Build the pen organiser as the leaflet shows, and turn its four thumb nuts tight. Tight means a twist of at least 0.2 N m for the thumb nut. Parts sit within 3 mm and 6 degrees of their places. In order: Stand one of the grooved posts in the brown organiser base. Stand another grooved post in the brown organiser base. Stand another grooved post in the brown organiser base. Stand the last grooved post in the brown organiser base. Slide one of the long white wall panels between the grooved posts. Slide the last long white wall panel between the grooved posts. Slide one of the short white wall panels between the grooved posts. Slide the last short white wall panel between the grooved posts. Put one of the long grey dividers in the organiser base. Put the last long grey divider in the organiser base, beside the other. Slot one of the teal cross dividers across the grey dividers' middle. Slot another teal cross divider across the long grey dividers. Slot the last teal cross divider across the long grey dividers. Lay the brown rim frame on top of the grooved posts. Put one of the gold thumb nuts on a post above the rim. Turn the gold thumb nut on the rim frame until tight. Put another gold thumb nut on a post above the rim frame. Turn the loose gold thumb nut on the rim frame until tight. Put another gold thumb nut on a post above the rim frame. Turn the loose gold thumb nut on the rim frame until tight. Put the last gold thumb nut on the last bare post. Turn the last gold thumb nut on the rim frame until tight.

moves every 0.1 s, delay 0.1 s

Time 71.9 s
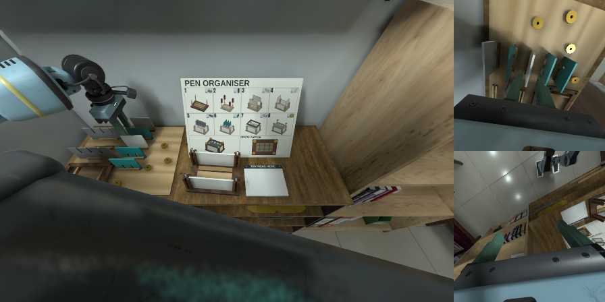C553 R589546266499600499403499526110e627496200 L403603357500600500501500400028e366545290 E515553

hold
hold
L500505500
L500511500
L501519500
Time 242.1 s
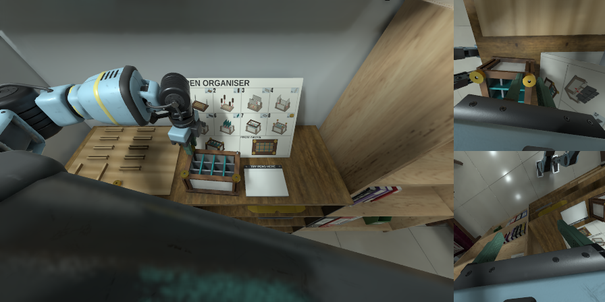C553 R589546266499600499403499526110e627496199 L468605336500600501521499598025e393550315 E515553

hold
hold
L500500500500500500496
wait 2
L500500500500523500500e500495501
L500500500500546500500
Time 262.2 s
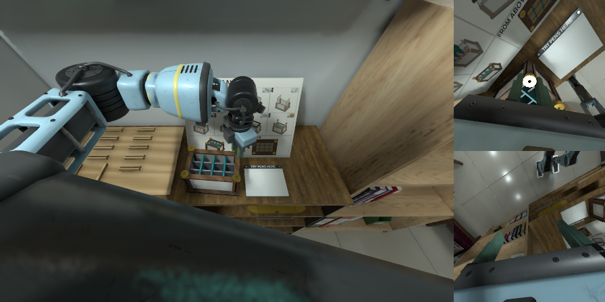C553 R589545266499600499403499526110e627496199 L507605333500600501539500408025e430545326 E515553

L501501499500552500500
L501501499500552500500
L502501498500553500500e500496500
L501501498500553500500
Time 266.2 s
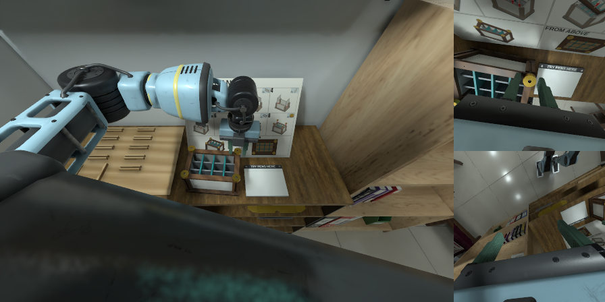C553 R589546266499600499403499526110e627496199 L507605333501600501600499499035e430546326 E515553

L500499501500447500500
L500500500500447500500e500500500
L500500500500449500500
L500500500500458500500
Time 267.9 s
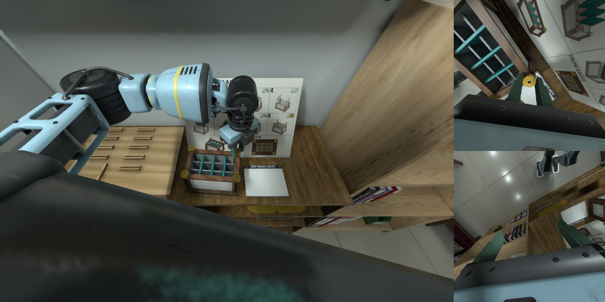C553 R589546266499600499403499526110e627496199 L507605333501600501584499555025e430548326 E515553

L500500499500555500500
L500500499500555500500
L500500499500555500500
L500500499500554500500
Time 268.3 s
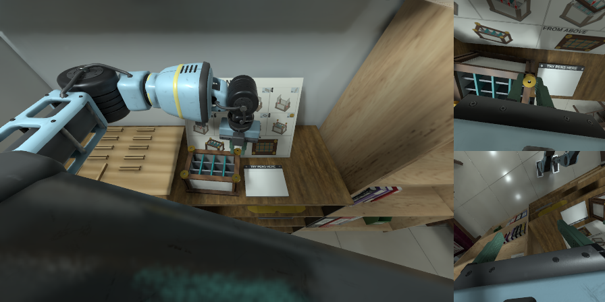C553 R589545266499600499403499526110e627496199 L507605333501600501597499475025e430546326 E515553

L499500499500554500500
L499500499500555500500e500495500
L499500499500555500500
L499500499500555500500
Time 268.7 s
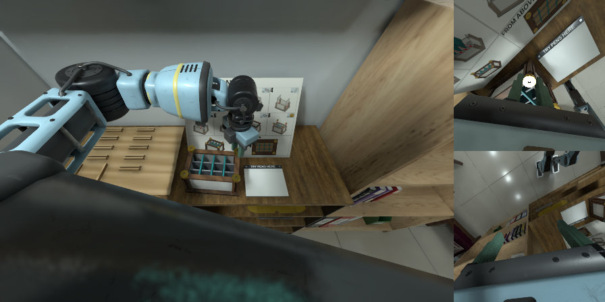C553 R589545266499600499403499526110e627496199 L508605333501600501548500412025e430545326 E515553

L499500500500555501500
L499500500500555501500
L499500500500554500500
L499500500500554500500
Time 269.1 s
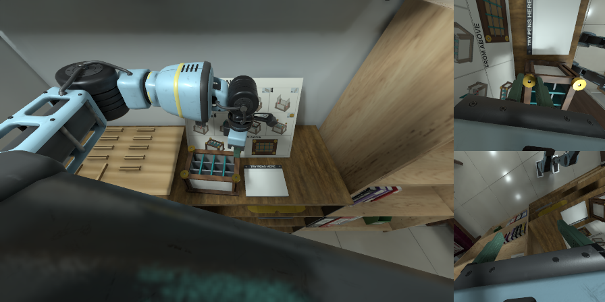C553 R589546266499600499403499526110e627496199 L508605333501600501468501405025e431545326 E515553

L499500500500554500500e500495500
L499500500500554500500
L499500500501554500500
L499500500501554500500
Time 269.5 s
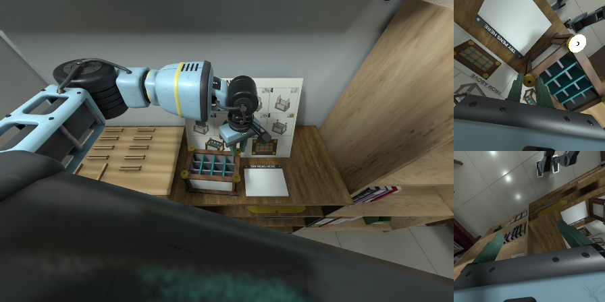C553 R589546266499600499403499526110e627496199 L508605333501600501409501459025e430543326 E515553

L499500500500554500500
L500500500500554500500
L500500500500553500500
L500500500500553500500
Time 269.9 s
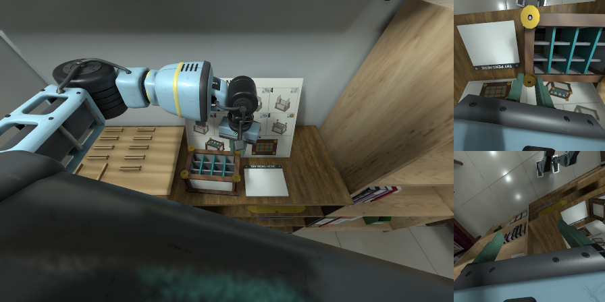C553 R589546266499600499403499526110e627496199 L508605333501600501408501539025e430543326 E515553

L500500500500552500500
L500500500500543500500e501496500
L500500500500531500510
hold
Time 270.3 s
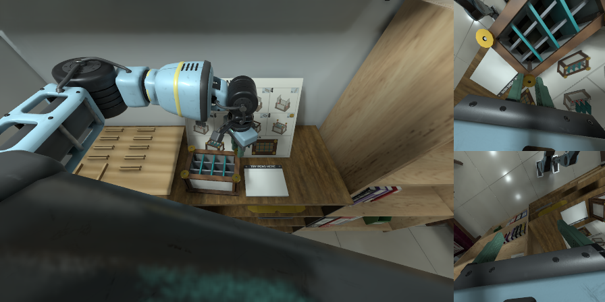C553 R589546266499600499403499526110e627496199 L508605333501600500455500589026e431543326 E515553

L500500500500498500500
L500500500500476500500
L500500500500456500500
L500500500500448500500
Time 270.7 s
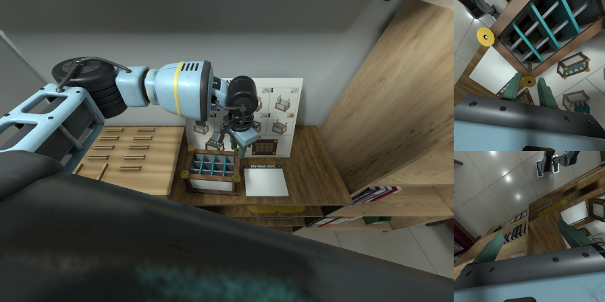C553 R589546266499600499403499526110e627496199 L508605333501600500440500580035e431543326 E515553

L500500500500447500500
L500500500500447500500e500499501
L500500500500447500500
L500500500500447500500
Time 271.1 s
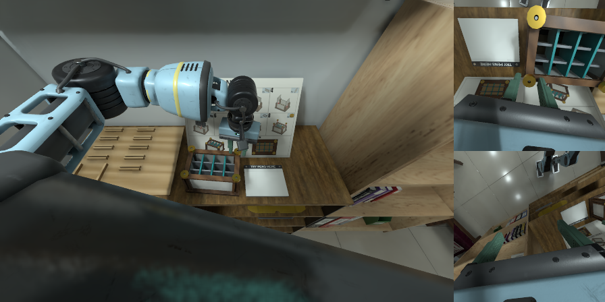C553 R589545266499600499403499526110e627495199 L507605333501600501401501511035e430543326 E515553

L500499500500447500500
L499500500500447500500
L500500500500446500500
L500500500500446500500e500499500
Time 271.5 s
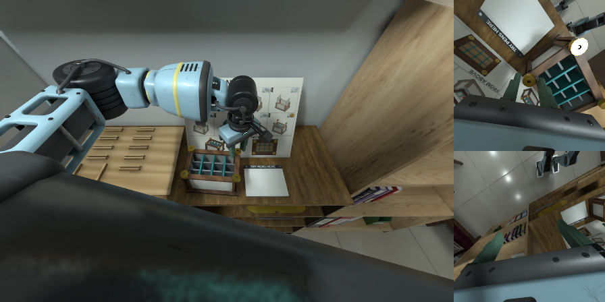C553 R589545266499600499403499526110e627496199 L507605333501600501423501436035e430544326 E515553

L500500500500447500500
L500500500500447500500
L500500500500447500500
L501500500500447499500
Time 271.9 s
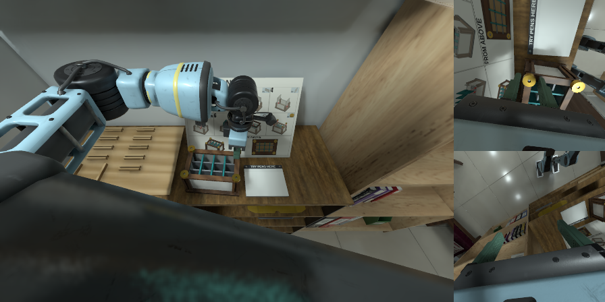C553 R589545266499600499403499526110e627496199 L507605333500600501494501400035e430544326 E515553

L500500500500447500500
L500500500500447500500e500499500
L500500500500447500500
L500500499500447500500
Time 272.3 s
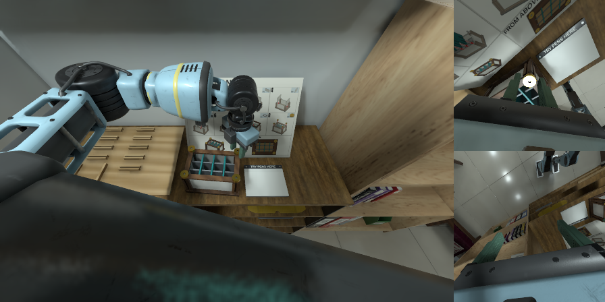C553 R589545266499600499403499526110e627496199 L507605333501600501568500427035e430545326 E515553

L500501500500447500500
L500500500500447500500
L500500500500447500500
L500500500500447500500e500499500
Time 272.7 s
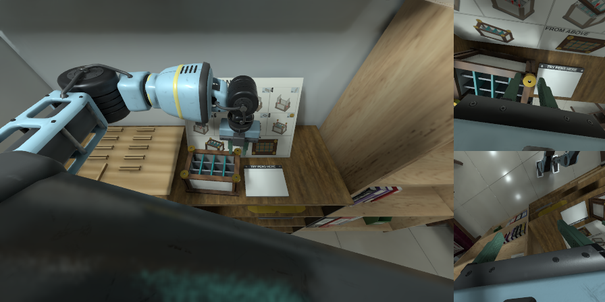C553 R589545266499600499403499526110e627496199 L507605332501600501600499499035e430546326 E515553

L500500500500447500500
L500500500500447500500
L500500500500448500500
L500500500500458500500
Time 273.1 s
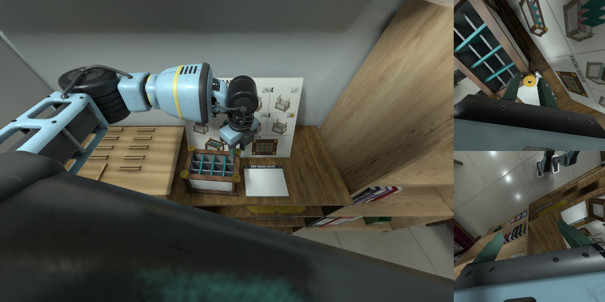C553 R589545266499600499403499526110e627496199 L507605333501600501570499572035e430547326 E515553

L500500500500470500485
L500500500500482500500
L500500500500492500500
L500500500500497500500
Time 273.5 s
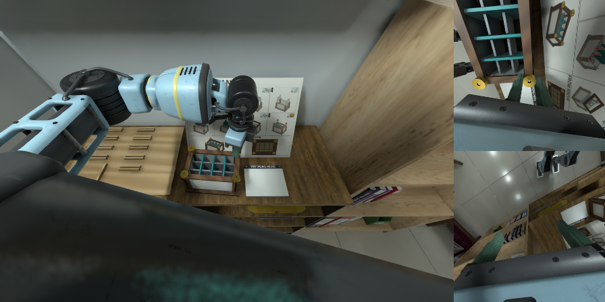C553 R589545266499600499403499526110e627496199 L507605333501600501536499593025e430548326 E515553

hold
L500500500500500500495
hold
L500500500500504500500
L500500500500523500500
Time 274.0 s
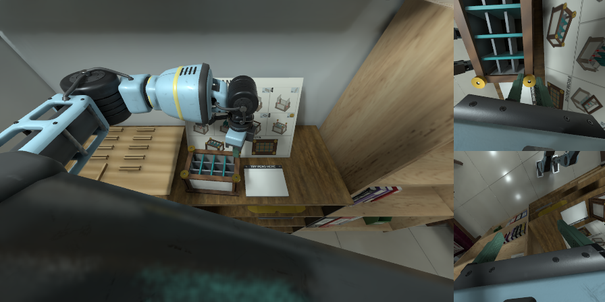C553 R589545266499600499403499526110e627496199 L507605333501600501535499594025e430548326 E515553

L500500500500543500500
L500500500500552500500e500494500
L500500499500554500500
L500500499500554500500
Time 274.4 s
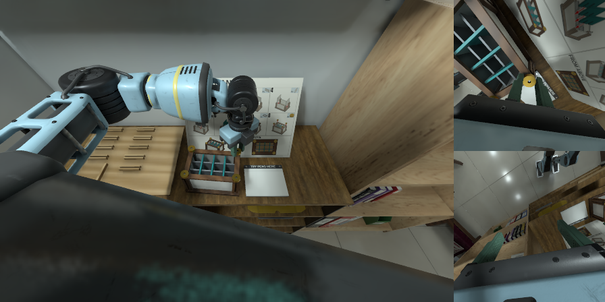C553 R589545266499600499403499526110e627496199 L507605333501600501584499554025e430547326 E515553

L500500499500554500500
L500500500500554500500
L499500500500554500500
L500500500500554500500
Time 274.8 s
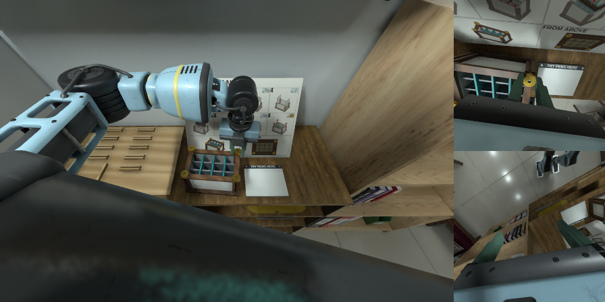C553 R589546266499600499403499526110e627496199 L508605333501600500597499475024e430546326 E515553

L500500500501554500500
L500500500501554500500e500495501
L500500500500554500500
L500500500500554500500
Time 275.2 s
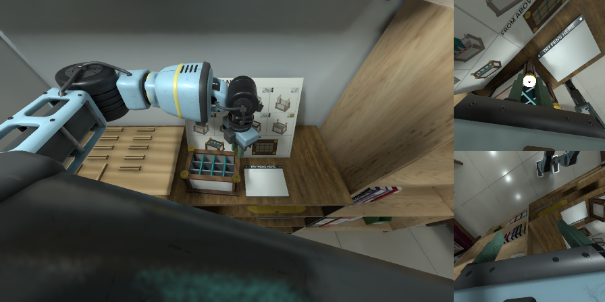C553 R589545266499600499403499526110e627495199 L507605332501600501547500412024e430545326 E515553

L500500500500554500500
L500500500500553500500
L500500500500553500500
L500500500500554500500e501495500
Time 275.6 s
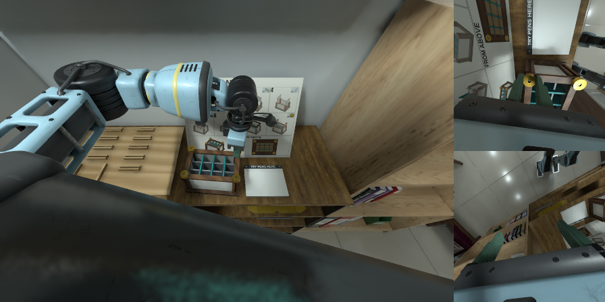C553 R589545266499600499403499526110e627496199 L507605333501600501468501405024e430544326 E515553

L500500500501554500500
L500500499501554500500
L500500499500554500500
L500500499500554500500
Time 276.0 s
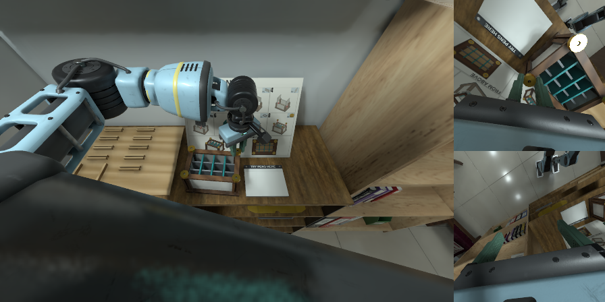C553 R589545266499600499403499526110e627496199 L507605333501600501409501459024e430543326 E515553

L500500499500554500500
L500500499500554501500
L499500499500554501500
L499500499500554500500e500496500
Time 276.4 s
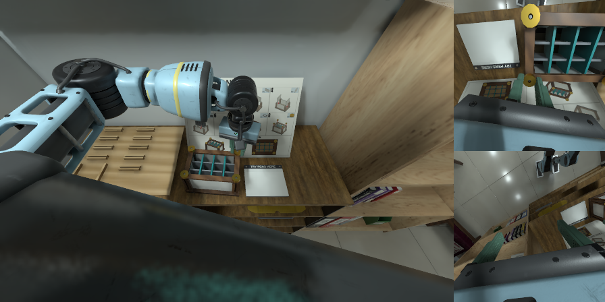C553 R589545266499600499403499526110e627496199 L508605333501600501408501539024e430543326 E515553

L499500499500552500500
L499500499500542500500
L499500499500530501511
L499500499500515501500
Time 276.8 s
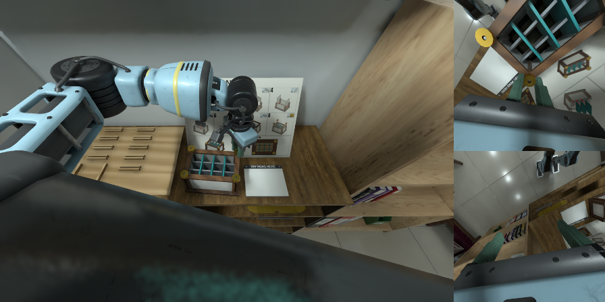C553 R589545266499600499403499526110e627496199 L508605333501600501454500589024e430542326 E515553

L499500500500498500500
L500500501500475500500
L500500500500456500500
L500500500500448500500
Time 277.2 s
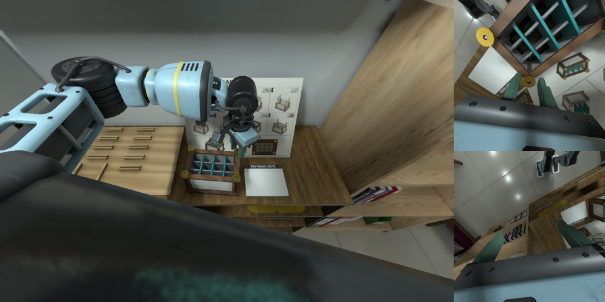C553 R589545266499600499403499526110e627496199 L507605333501600501440500580035e431543326 E515553

L500500500500447500500e500499500
L500500500500447500500
L500500500500447500500
L500500500500447500500
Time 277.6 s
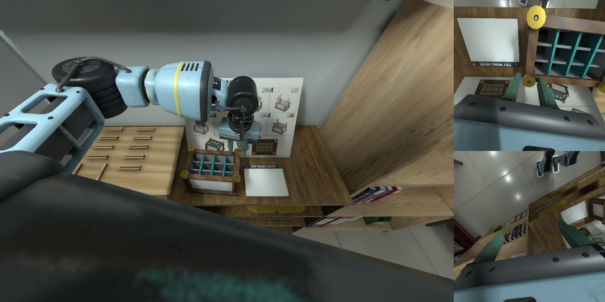C553 R589545266499600499403499526110e627496199 L507605333501600501401500511035e431543326 E515553

L500500500500447500500
L500500500500447500500
L500500500500447499500e499499500
L500500500500447499500
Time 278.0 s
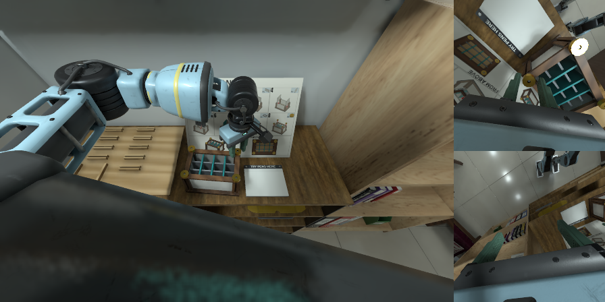C553 R589545266499600499403499526110e627496199 L507605333500600501423501436035e431544326 E515553

L500500500500446500500
L500500500500447500500
L500500500500447500500
L500500500500447500500
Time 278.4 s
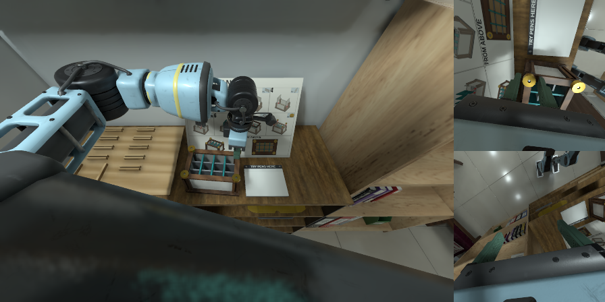C553 R589545266499600499403499526110e627496199 L507605333501600501494501400035e430544326 E515553

L500500500500447500500e501499500
L500500500500447500500
L500500500500447500500
L500501500500447500500
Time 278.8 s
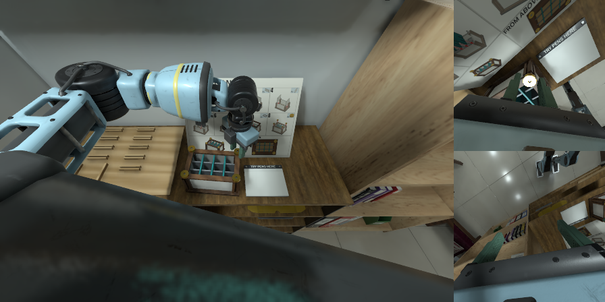C553 R589545266499600499403499526110e627496199 L507605333501600501568500427035e430545326 E515553

L500500500500447500500
L500500500500447500500
L500500500500447500500e500500500
L500500500500446500500
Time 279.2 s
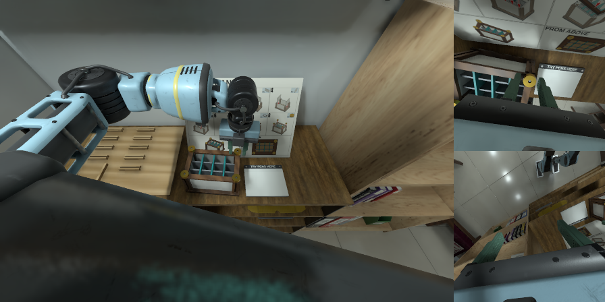C553 R589545266499600499403499526110e627496199 L507605333501600501600499499035e430547326 E515553

L500499500500447500500
L500500500500447500500
L500501500500449500500
L500500500500458500500
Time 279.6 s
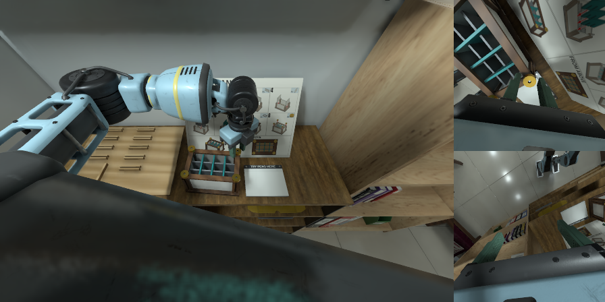C553 R589545266499600499403499526110e627496199 L507605333501600501570499572035e430547326 E515553

L500500500500469500479e500499500
L500500500500482500500
L500500500500492500500
hold
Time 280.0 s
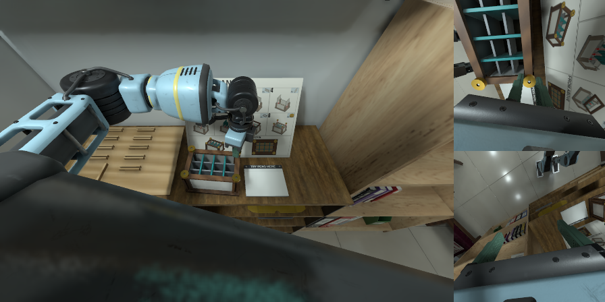C553 R589545266499600499403499526110e627496199 L507605333501600501536499593024e430548326 E515553

hold
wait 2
L500500499500522500500
L500500499500545500500
L500500499500553500500
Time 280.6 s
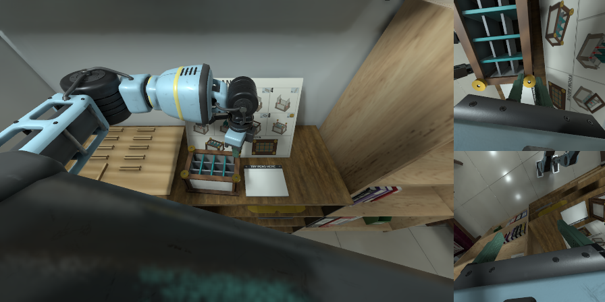C553 R589546266499600499403499526110e627496199 L507605333501600501547499588023e430548326 E515553

L500500499500554500500
L500500499500554500500
L500500499500555500500
L500500499500555500500e501494501
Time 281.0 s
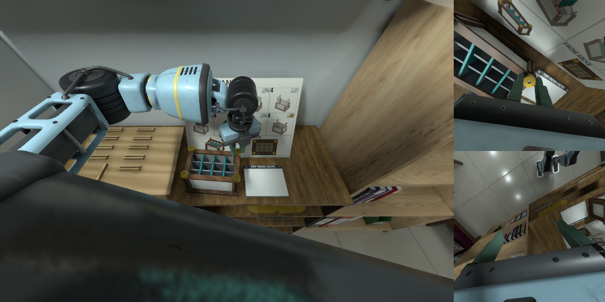C553 R589546266499600499403499526110e627496199 L507605333501600501596499527023e430547326 E515553

L500500499500554500500
L499500499500554500500
L499500499500554500500
L499500499500554501500
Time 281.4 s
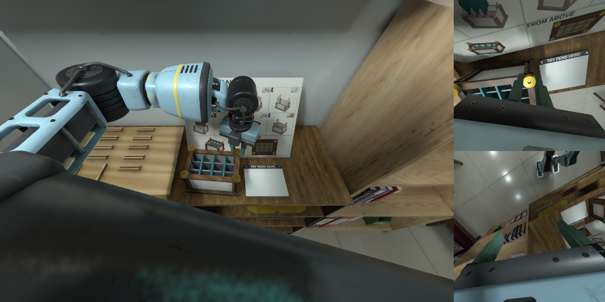C553 R589545266499600499403499526110e627496199 L508605333501600501585499447023e430545326 E515553

L499500499500554500500
L499500499500554500500
L499500500501554500500
L499500500501554500500e500495500
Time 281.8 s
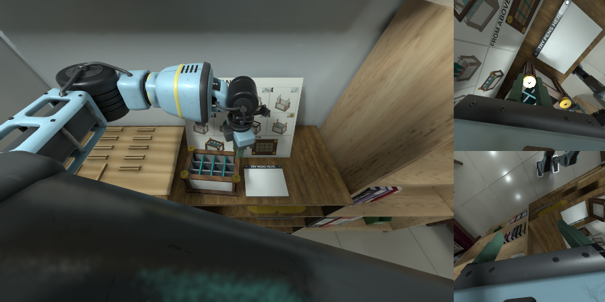C553 R589545266499600499403499526110e627496199 L508605333501600500520500402023e430545326 E515553

L499500500501554500500
L499500500501554500500
L499500500501552500500
L499500500501542500500
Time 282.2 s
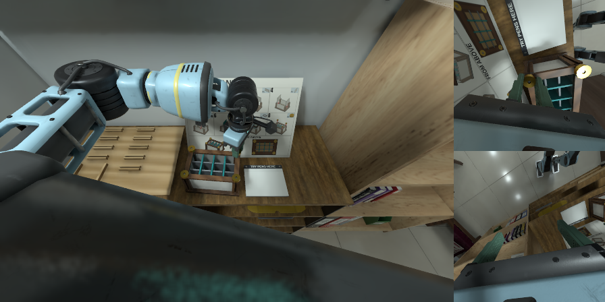C553 R589545266499600499403499526110e627496199 L508605333501600501441501419023e431544326 E515553

L499500501500532500500
L499500501500528500500
L499500501501527500500
L499500501501522500500
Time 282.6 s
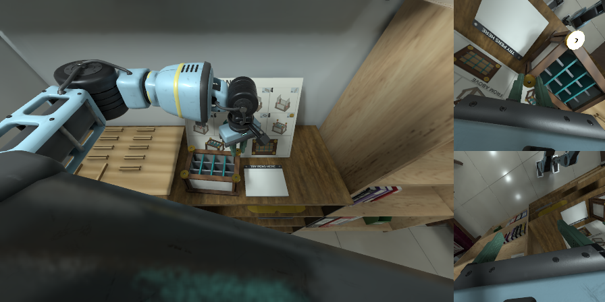C553 R589545266499600499403499526110e627496199 L508606333501600500408501461023e430544326 E515553

L499500501500516500500
L499500501500509500500
hold
hold
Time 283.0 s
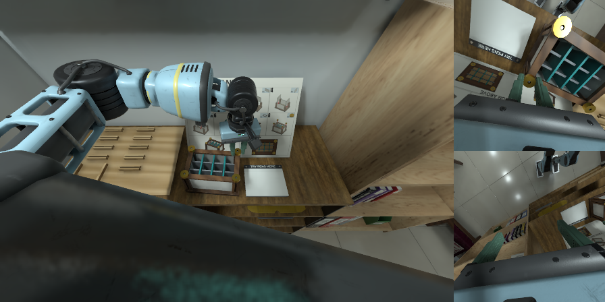C553 R589545266499600499403499526110e627496199 L507606333501600501401501484023e430544326 E515553

L499500501500501500515
hold
hold
hold
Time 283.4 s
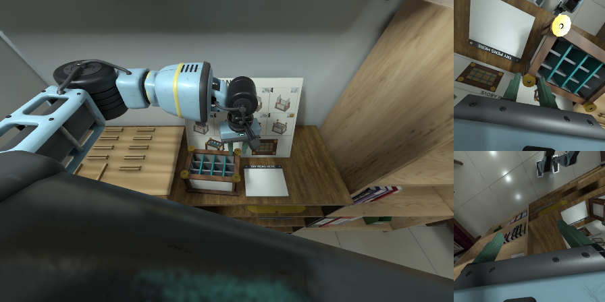C553 R589545266499600499403499526110e627496199 L507606333501600500401501485038e430544326 E515553

L501499499
L501494499
L500488499
L500479494
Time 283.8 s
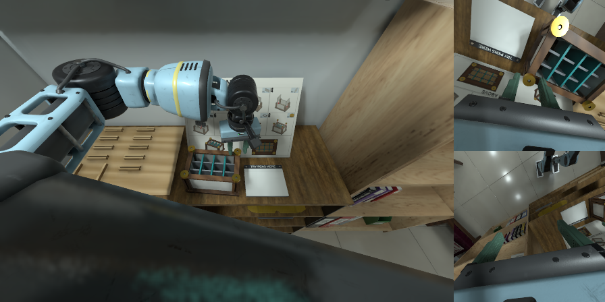C553 R589545266499600499403499526110e627496199 L507604332501600501401501485038e430543326 E515553

L500473486e500482500
L500476472
L500483459
L501488454
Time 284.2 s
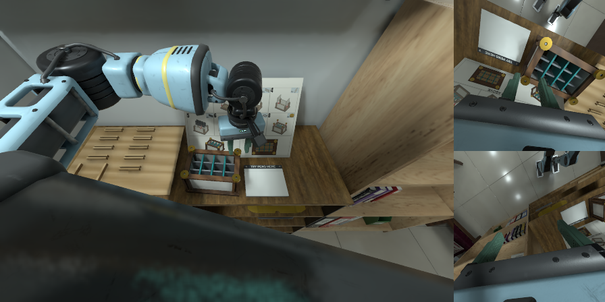C553 R589545266499600499403499526110e627496199 L507594323501600501401501485038e430537326 E515553

L501489454
L500491457
L500492463
L500494474
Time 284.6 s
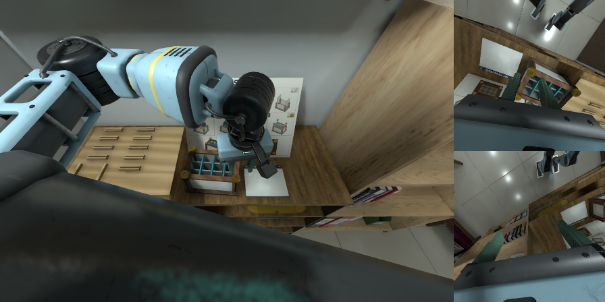C553 R589545266499600499403499526110e627496199 L508589304501600501401501485038e433534326 E515553

L500497485
L500499493500500500500
hold
hold
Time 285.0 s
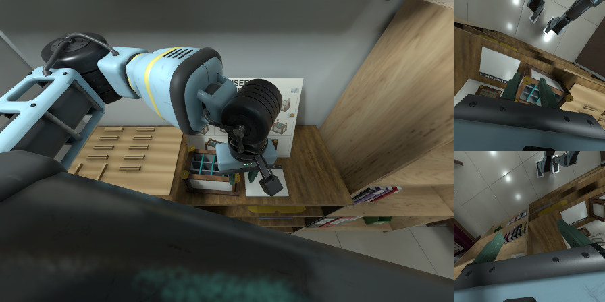C553 R589545266499600499403499526110e627496199 L508588298501600501401501485038e436533326 E515553

hold
hold
L500500500
hold
